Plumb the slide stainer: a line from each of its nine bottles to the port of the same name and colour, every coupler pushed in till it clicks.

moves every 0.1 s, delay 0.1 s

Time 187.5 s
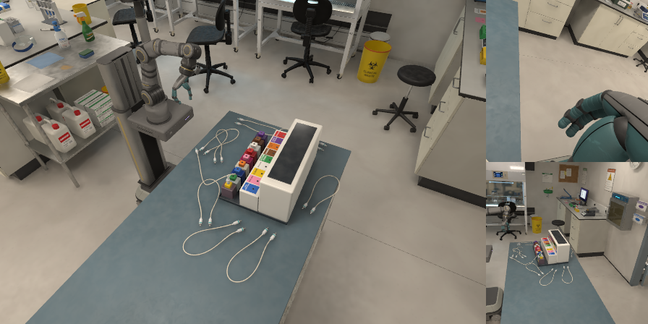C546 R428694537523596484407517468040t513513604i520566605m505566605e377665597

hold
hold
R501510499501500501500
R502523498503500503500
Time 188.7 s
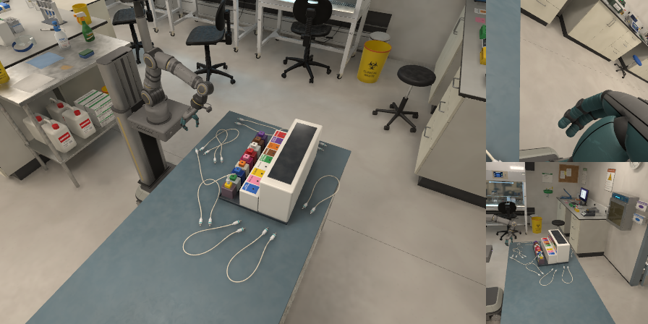C546 R431734536506600502405507470040t513513604i520566605m505566605e388669588

R506569497509500508500
R504551498507500506500
R502529499
R501514499
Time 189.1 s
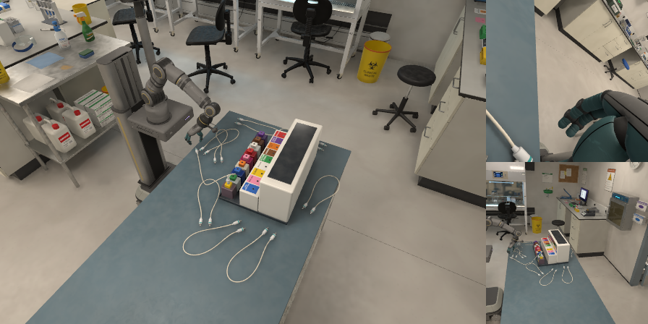C546 R432760535496599514404500470040t513513604i520566605m505566605e399677578

R500504499
hold
hold
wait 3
R500499500
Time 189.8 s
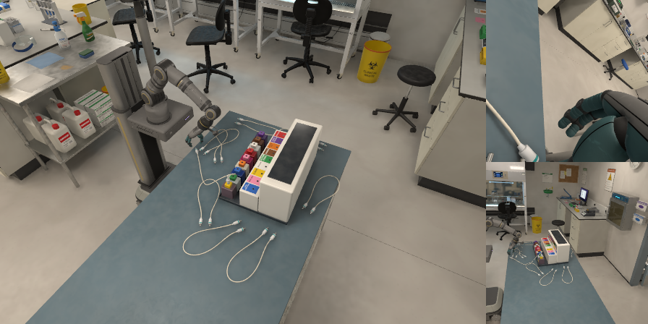C546 R433762535495599515404500470040t513513604i520566605m505566605e401679577

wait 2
R499502500500499500500t500507500i500494500m500494500
R499505500t500512500i500489500m500489500
R498510500500498500500t500512500i500488500m500488500
R498513501500497500500t500505499i500498500m500498499
R497516501501496500500t499500500i500499500m500498500
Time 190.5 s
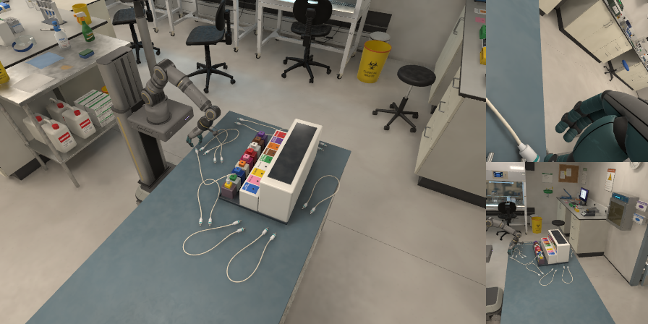C546 R432763535495599515405500469021t513523605i520556605m505556606e401679577

R497517501501496500500t500499500i500499500m500499500
R498517500t500506499i499495499m500495499
R498516500500498500500t500501500i500498500m500498500
R499514500t500502500i500499500m500499500
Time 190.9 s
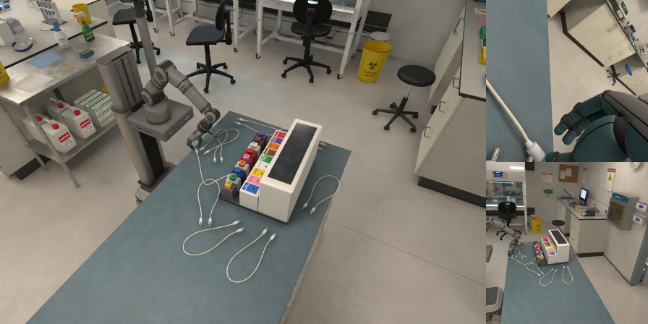C546 R431768536494599515406500466017t513525604i520554605m505554605e402680576

R499511500t501507498i500496499m500496499
R500507500t500501500i500499500m500499500
Rt500498500m500501500
Rt499496501i500502501m500502501
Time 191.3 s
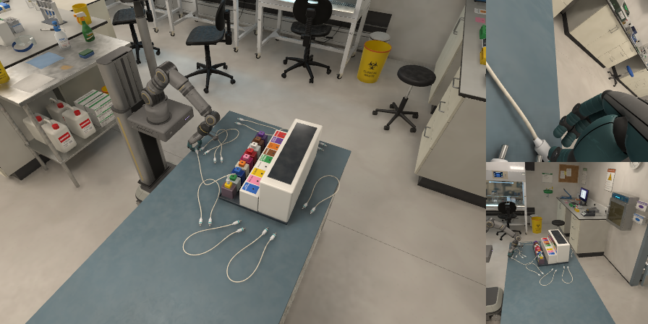C546 R431772536494599515406500465008t513530603i520551605m505550604e403681575

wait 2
R500500499
R500502499
R500504499
R500506500
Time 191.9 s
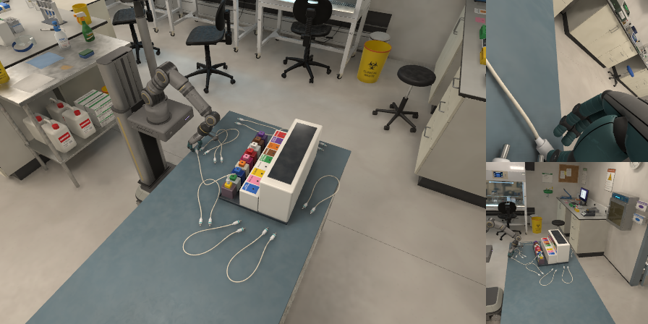C546 R431773536494599515406500465014t513526604i520553606m505553605e403681575

R500507500
R500507500
R500507499
R500507499
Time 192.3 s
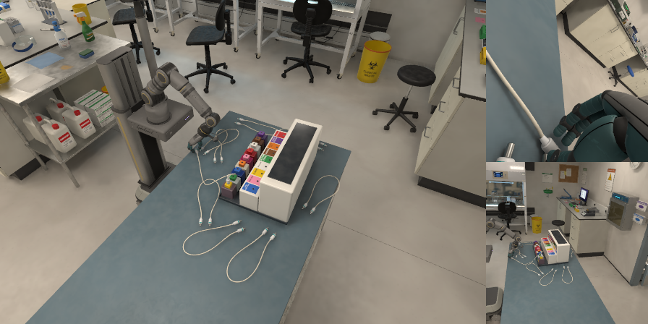C546 R431775536494599515406500465014t513526604i520553606m505553605e404682574

hold
R500499500t500498501
hold
Rt500496502
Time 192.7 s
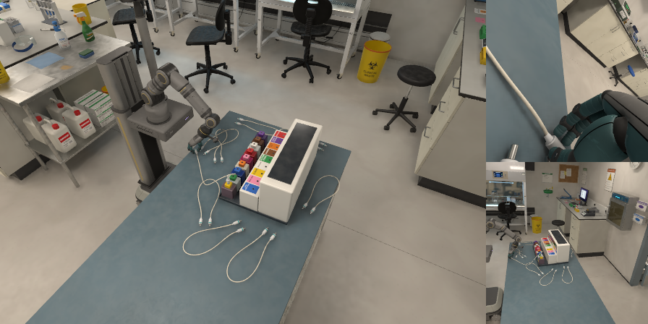C546 R431776535495599515406500465011t513529603i520553606m505553605e404682574

Rt500497501
R500500500
hold
hold
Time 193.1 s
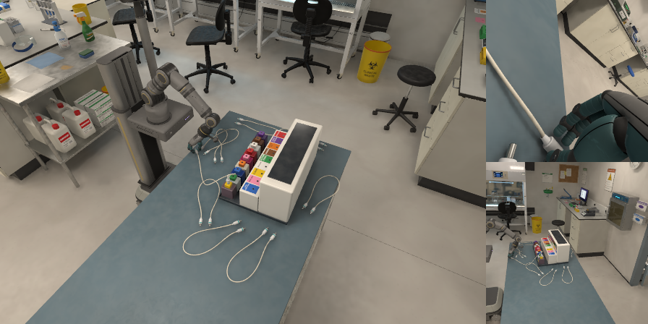C546 R431775535494599515406500465015t512525605i520553606m505553605e404682574

R500499500t501494500i500505500m500505500
Rt501487500i500510500m500511500
Rt501484500i500511500m500511500
Rt500486499
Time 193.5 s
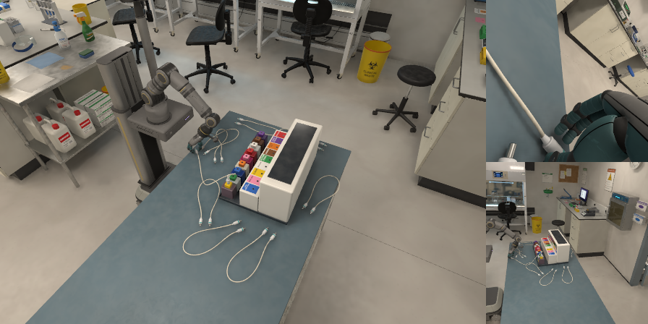C546 R431775536494599515406500465024t513521605i520557606m505557605e404682574

Rt500492499
Rt499501500
Rt499505500
hold
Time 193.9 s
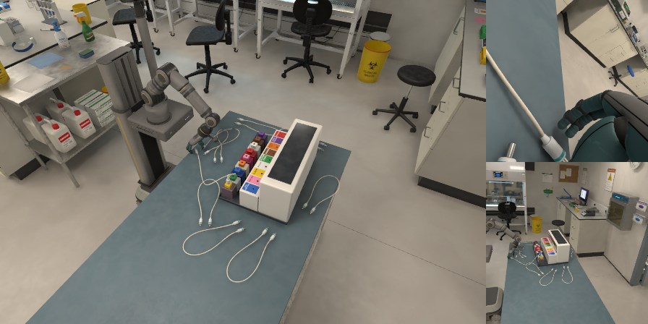C546 R431775536494599515406500465043t513509604i520565606m505564605e404682574

Rt500503500
hold
hold
Rt500505500i500494500m500495500
Rt500510500
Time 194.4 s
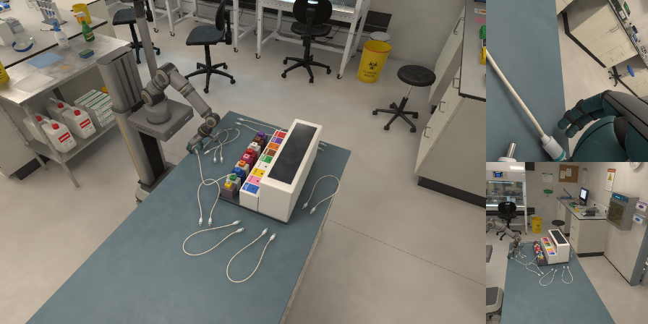C546 R431775536494599515406500465038t513514604i520565606m505564605e404682574

R500499500499500500500t500505500i500494500m500494500
Rt500504500i500495500m500494500
R500500500t500500499i500498500m500499500
R500501500t500506499i500496499m500498499
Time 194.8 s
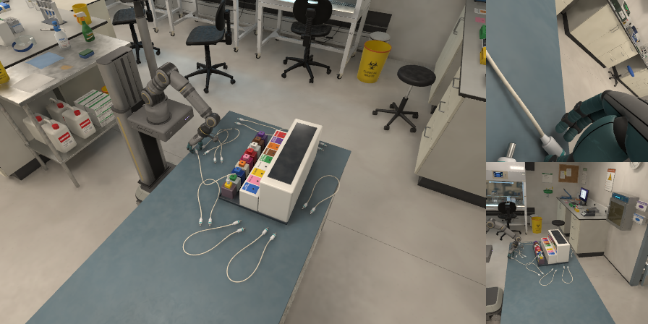C546 R431775536494599515406500465026t513520605i520558606m505559606e404682574

R501503500t500501500i500498500m500498500
R502504500t500501500i500498499m500498499
R502504500t501506499i499496499m500495499
R502504500t500500501i500499500m500499500
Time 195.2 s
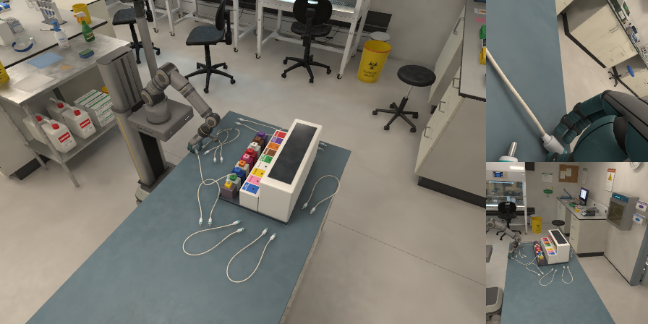C546 R431775536494599514406500465020t513523604i520555605m505556605e404682574

Rt500505499i500498500m500498500
Rt499498501i501503501m500502501
hold
hold
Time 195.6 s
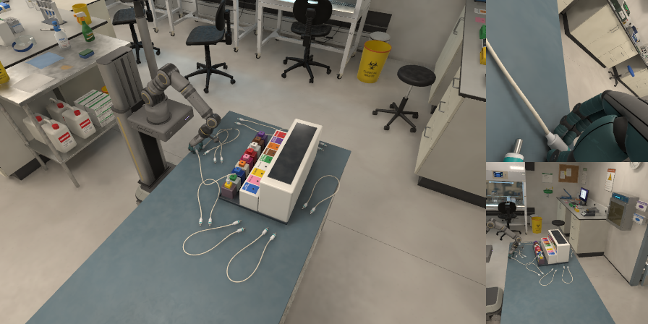C546 R432777536494599514406500465014t513526604i520553605m505553605e405683574

R500501500t500502500i500499500m500498500
Rt500506500i500496500m500495500
R500502500m500495500
Rt500505500i500495500m500495500
